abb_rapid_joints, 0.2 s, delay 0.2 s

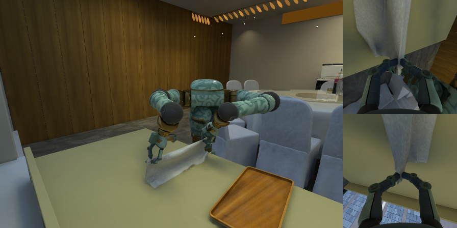R joints 110 20 -110 42 87 -96 -26, 565 -248 873, -3 -40 -92, 71 64 -30, 0, tips 0 -4 94, 0 7 95. L joints 106 17 -96 80 -47 79 -80, 394 -57 875, -45 -41 -79, -59 -53 61, 0, tips 0 4 94, 0 -6 94. Torso joints 234. Camera 1083 -163 1152, -97 -4 -24, -3 100 -1
T_ROB_R: MoveAbsJ [110.5,20.3,-110.5,42.1,87.3,-95.9,-25.7], vmax, fine, tool0;
T_ROB_R: g_MoveTo 0.0;
T_ROB_R: Set_thumb [0.0,-3.8,94.4];
T_ROB_R: Set_index [0.0,6.6,95.0];
T_ROB_L: MoveAbsJ [105.6,17.0,-95.9,79.6,-46.5,79.0,-80.4], vmax, fine, tool0;
T_ROB_L: g_MoveTo 0.0;
T_ROB_L: Set_thumb [0.0,4.2,93.9];
T_ROB_L: Set_index [0.0,-5.9,93.9];
Set_torso [233.9];

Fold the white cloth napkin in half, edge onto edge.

T_ROB_R: MoveAbsJ [107.1,22.5,-115.4,45.9,84.4,-101.9,-26.6], vmax, fine, tool0;
T_ROB_R: g_MoveTo 0.4;
T_ROB_R: Set_thumb [0.0,27.2,61.7];
T_ROB_R: Set_index [0.0,-30.3,44.1];
T_ROB_L: MoveAbsJ [103.4,14.0,-99.1,86.3,-49.1,69.3,-75.5], vmax, fine, tool0;
T_ROB_L: Set_thumb [0.0,-26.3,62.1];
T_ROB_L: Set_index [0.0,30.1,47.0];
Set_torso [232.9];
